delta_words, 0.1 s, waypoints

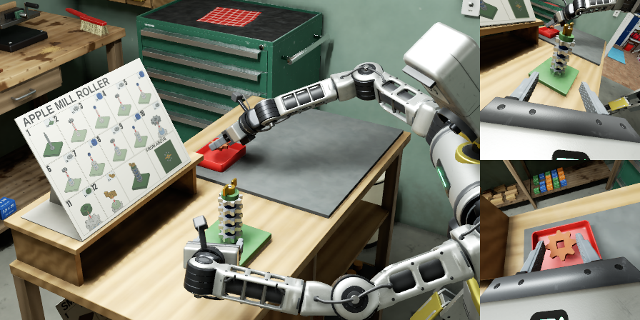R -65 935 1792, -65 64 40, 52 0 85, 59. L -49 892 1228, 14 31 94, 99 0 -15, 80. Base. Camera 1008, 0 49 87, 100 1 0

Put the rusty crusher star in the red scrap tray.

R right 1 near 1 tipaway 0 close 15 L right 1 up 1 tipaway 0 B500500500
